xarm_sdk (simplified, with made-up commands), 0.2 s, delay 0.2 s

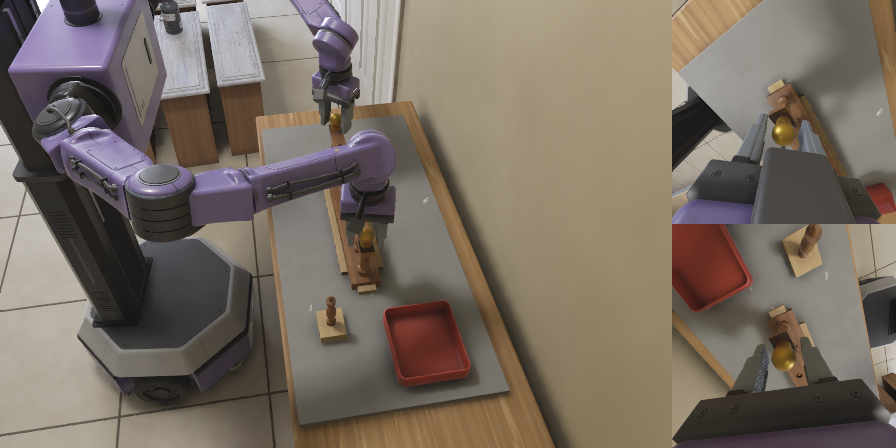R 567 -314 142, 0 1 -100, -99 12 0, 46. L 522 32 143, 0 0 -100, 83 -56 0, 46. Base. Camera 487 -1022 988, 2 66 -75, 100 -3 0
right.set_servo_cartesian([567.4, -314.2, 142.4, -179.8, 0.4, -97.0])
right.set_gripper_position(416)
left.set_servo_cartesian([522.0, 32.4, 143.2, 179.8, -0.1, 56.1])
left.set_gripper_position(415)
base.move(0.0, 0.0, 0.0)

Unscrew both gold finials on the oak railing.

right.set_servo_cartesian([567.6, -314.1, 142.6, -180.1, 0.4, -117.9])
right.set_gripper_position(95)
left.set_servo_cartesian([522.3, 32.1, 143.2, 179.8, -0.1, 35.1])
left.set_gripper_position(111)
